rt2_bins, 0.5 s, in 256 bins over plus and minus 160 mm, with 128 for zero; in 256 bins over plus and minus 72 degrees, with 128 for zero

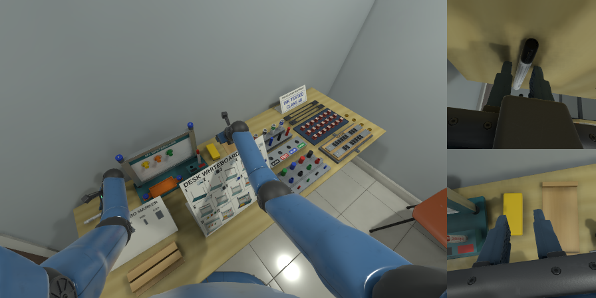R 757 11 172, 53 33 -78, 57 -82 4, 33. L 434 559 21, -32 47 -82, -82 -57 0, 26. Base. Head 0 52. Camera 106 0 897, 62 0 -78, 0 -100 0

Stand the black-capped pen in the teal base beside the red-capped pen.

0 128 128 128 128 128 128 167 127 128 127 128 128 128 230 128 128 128 128 128
